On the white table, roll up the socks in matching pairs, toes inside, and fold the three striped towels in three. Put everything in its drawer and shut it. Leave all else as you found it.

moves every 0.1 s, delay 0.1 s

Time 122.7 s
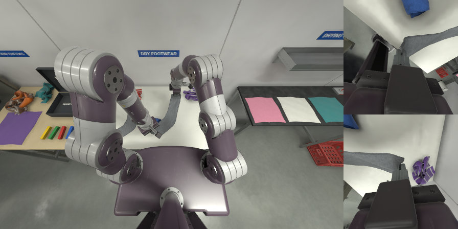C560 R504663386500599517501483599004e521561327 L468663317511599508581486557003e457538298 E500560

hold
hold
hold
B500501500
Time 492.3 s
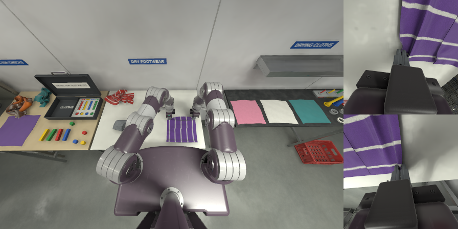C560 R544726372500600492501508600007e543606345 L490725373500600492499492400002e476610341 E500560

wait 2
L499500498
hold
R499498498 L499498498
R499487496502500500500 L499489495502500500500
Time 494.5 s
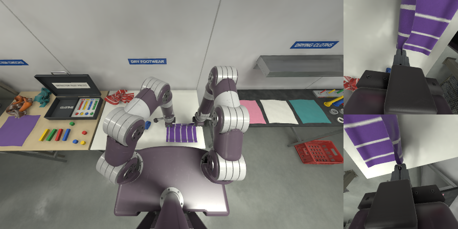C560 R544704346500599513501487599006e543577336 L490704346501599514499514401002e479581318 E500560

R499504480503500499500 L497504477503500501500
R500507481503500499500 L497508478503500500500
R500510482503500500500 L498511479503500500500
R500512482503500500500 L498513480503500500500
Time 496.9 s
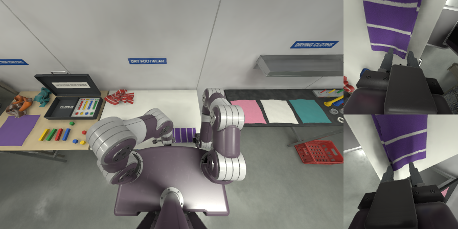C560 R543719323500592540501460592045e544608337 L488719322500597526499526403040e481595299 E500560

R501481495492500500500 L496482500491500500505
R502469496490500500500 L494469502489500500500
R502463497490500500500 L494462503489500500500
R501474498 L495473501492500500500
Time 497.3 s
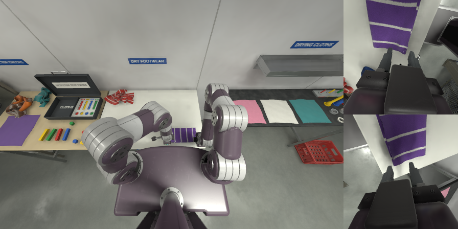C560 R544709321500595530501470595045e546590336 L487709322500599514499514401045e479582306 E500560

R500490498497500500500
hold
hold
hold
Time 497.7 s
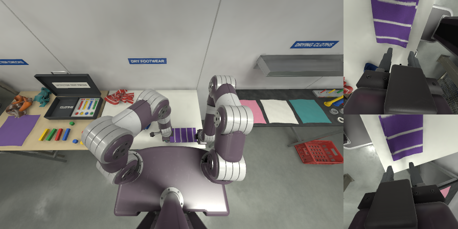C560 R544705321500597526501474597045e546587335 L486705323500600509499509400045e479579308 E500560

L499499500
L497498504
L494496509501500501500
L491494514502500501500
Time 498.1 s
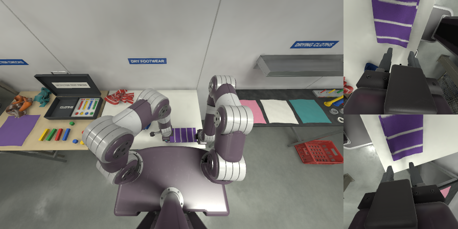C560 R544705321500597526501474597045e546587335 L485705324500600509499509400045e479579310 E500560

L489493519503500502500e492495508
L484492522503499503500e489495510
L479490524503499504500
Re500500499 L474489526502500505500e486492517
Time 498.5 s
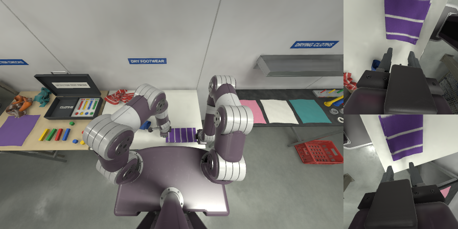C560 R544705321500597526501474597045e546587335 L480702333497599512499512401045e475577315 E500560

L469488527501500505500
L464487524500499506500
L460487521499499507500e478490515
L457486517498499507500
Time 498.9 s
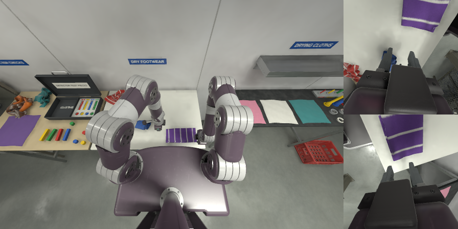C560 R544706320500597526501474597045e546587335 L467697344490599513499513401045e466573322 E500560

L456486512496499505500e473491510
L456486507494499504500
L458487504493499503500e471490510
Re500500499 L460488500492499501500e471492506
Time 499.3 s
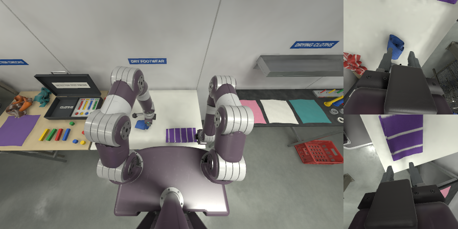C560 R544705321500597526501474597045e546587335 L449691349484598506500506400045e455567327 E500560

L465488497492499498500
L469489494493500496500
L474491493494500496500
L478491494496500495500
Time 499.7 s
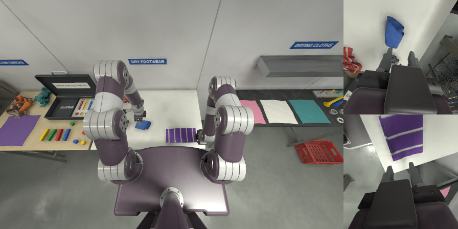C560 R544706320500597526501474597045e546587334 L433687347488599494501494400045e442564329 E500560

L482492495497500494500
L486493496498501494500
L489494497499501495500
L492495498499500496500
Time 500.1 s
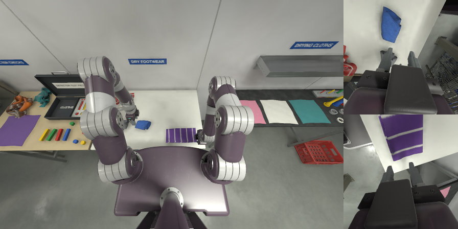C560 R544706320500597526501474597045e546587334 L427685346496600492499492400045e434562328 E500560

L495496498500500497500
L497498498
L499499499500500499500
L500499499
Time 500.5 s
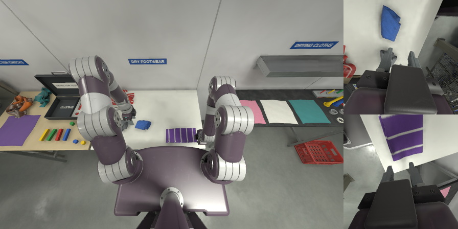C560 R544706320500597526501474597045e546587334 L425684346500600491499491400045e432562327 E500560

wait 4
L501499499
hold
hold
hold
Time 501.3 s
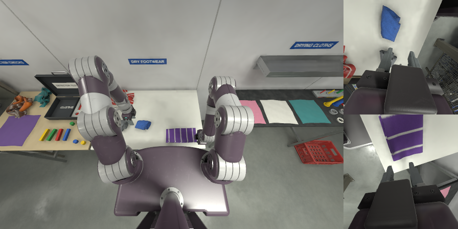C560 R544706320500597526501474597045e546587334 L425683346500600491499491400045e432561327 E500560

R494491515498500500500
R488482531496500500497
R485479537495500500500 L500499499
R485481535494500500500
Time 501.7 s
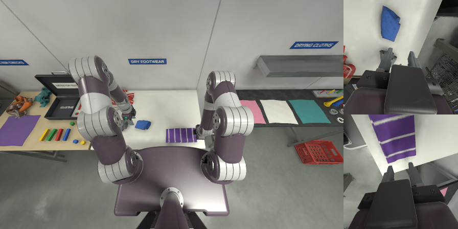C560 R541700331500598521501479598042e540576333 L425683346500600491499491400045e432561327 E500560

R485485531494500500500
R484489528495501501500
R484494524497507502500
R484497521499514503500
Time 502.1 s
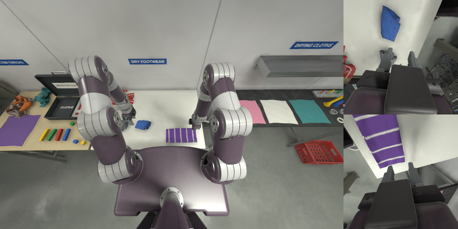C560 R534696343500599514505486599042e534569331 L425683346500600491499491400045e432561327 E500560

R484499519501518503500
R484499519501519503497
R484500518501519503500
R483499518501518503500
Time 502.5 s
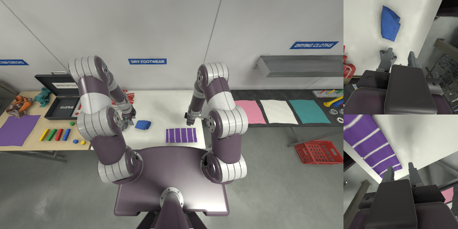C560 R527696351500599514533486594039e529570331 L425683346500600491499491400045e432561327 E500560

R483499518501518503500
R483499517501518503500
R486500514501515503500
R490500510500511502500
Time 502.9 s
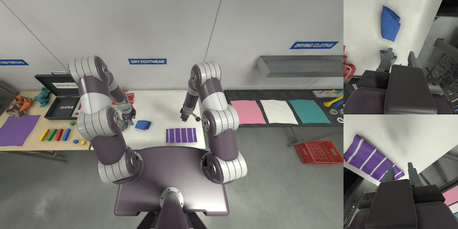C560 R521696358500599515556487582039e524572334 L425683346500600491499491400045e432561327 E500560

R492499508500510502500
R492499508500510502500
R491499508500510501500
R490499509500510501500e493504500 Le501501499
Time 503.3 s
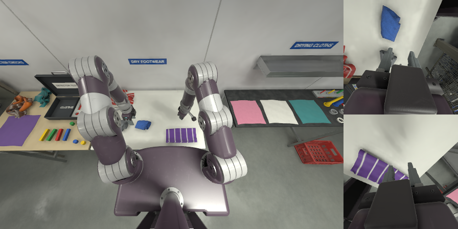C560 R517698362500599516567489573039e522574335 L425684346500600491499491400045e432562327 E500560

R490500509500510501500e494506497
R486498510500513503500
R480494513500518504500
R479499512500520504500
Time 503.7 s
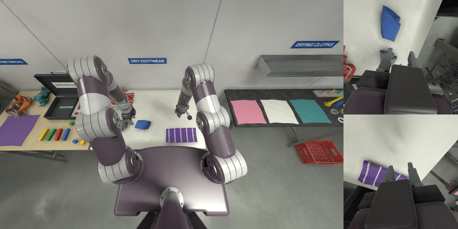C560 R511696367500599517579489560039e519574334 L425682346500600491499491400045e432561326 E500560

R480502511500519504500
R481502511500519504500
R481503511500519503500
R481503510501519503500
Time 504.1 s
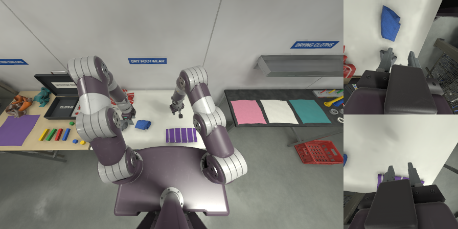C560 R503697372501599516593493535039e514578334 L425683345500600491499491400045e432561326 E500560

R482503509501518503500
R481503508501518504500
R481503507501519504500
R480504506501519503500
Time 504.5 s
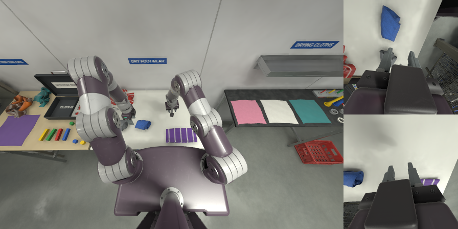C560 R495699377501599517600498508039e510582334 L425683345500600491499491400045e432561326 E500560

R480505505501518503500
R480506504501518503500
R480506504501518503500
R479506502501518504500
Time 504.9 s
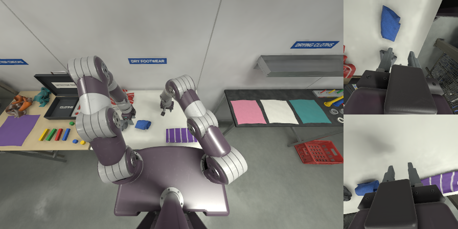C560 R486702379502598518598501481039e504588333 L426683345500600491499491400045e433561326 E500560

R479507500501519504500
R484505500501515503500
R493502499
hold
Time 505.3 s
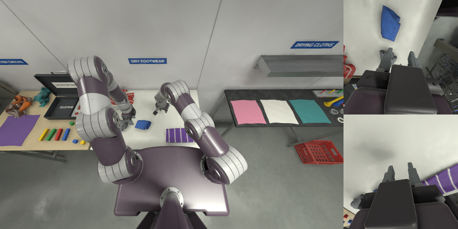C560 R479704380502598518592505461039e501593332 L426683345500600491499491400045e433561326 E500560

R501499499
hold
hold
R501499500501500500500
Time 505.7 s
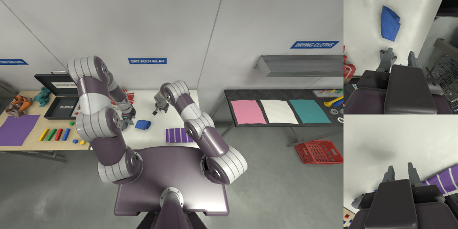C560 R479704380502598518592505462039e501593332 L426683345500600491499491400045e433561326 E500560

R500498501503500499500
R499497503504501499500
R497496505506501500500
R495496508508500500500
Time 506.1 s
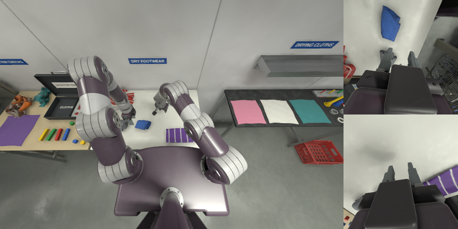C560 R478703381503597524592507461039e500592331 L426683345500600491499491400045e433561326 E500560

R492495509509500501500
R489493510510499502500
R486492512511499504500
R484491513510498506500
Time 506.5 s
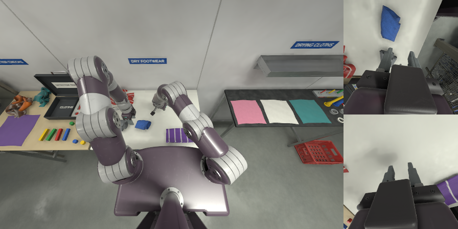C560 R473701386500593537592514464039e497592330 L426683345500600491499491400045e433561326 E500560

R481491513509497508500
R478490511508497510500
R477491507506496512500
R477493503503495512500
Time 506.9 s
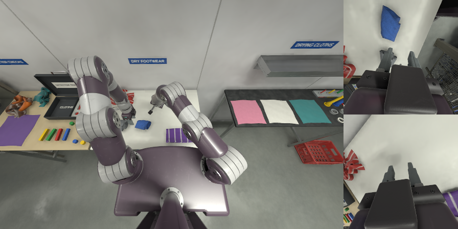C560 R464698391486587546591530470039e497592329 L426683345500600491499491400045e433561326 E500560

R479496497499494511500
R482498492496494510500
R487501487494495508500
R493503484491495505500
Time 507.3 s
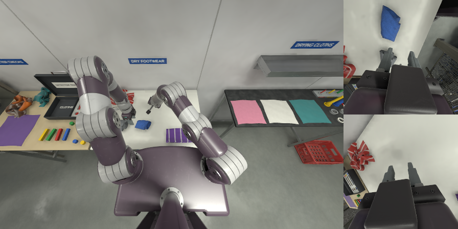C560 R456698389471586541588541475039e498592330 L426683345500600491499491400045e433561326 E500560

R500505482489496502500
R508507482488497498500
R516510483488499493500 Le502503496
R522510485489501491500
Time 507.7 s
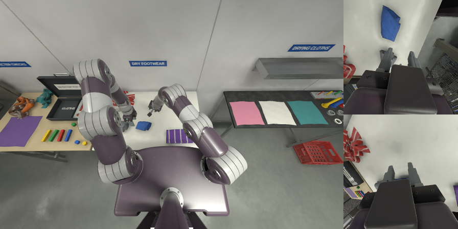C560 R458705382470592526589536473039e498596331 L426687345500600491499491400045e432565328 E500560

R526507488492502490500
R527504492494503489500
R527504495496503489500
R526503499498503489500
